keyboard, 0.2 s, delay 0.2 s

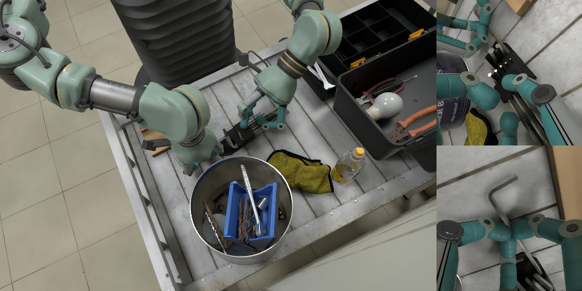R -118 640 280, -4 99 10, 41 -8 91, 0, tips 0 -6 133, 9 6 133, -6 2 133. L -8 607 345, -63 65 -43, -27 34 90, 10, tips 0 -1 146, 16 -10 108, -16 -10 109. Base. Camera 643, -11 90 43, 99 12 0

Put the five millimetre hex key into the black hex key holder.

R> d10 w6 z3 L> z15
